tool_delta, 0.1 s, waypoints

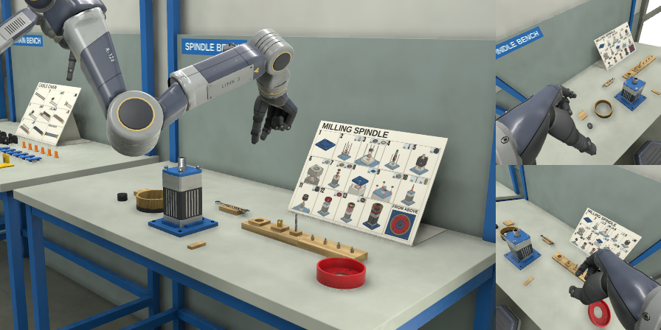R 29 223 1273, -28 94 18, 49 -2 87, 12, tips 15 28 125, 15 66 125, 6 44 74, -10 40 66, -21 39 60. L -470 134 1761, 18 94 -29, -86 1 -51, 72, tips 15 12 123, 15 -105 124, 6 -43 75, -10 -40 66, -21 -40 59. Base. Camera 1382, 0 22 98, 100 -1 0

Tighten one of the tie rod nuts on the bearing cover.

R495511503502500501501t500500500i500500500m500500500r500501500l501500500 L495488503498500500501t500499500i500500500m501500500r500499499l499500500 B502500500
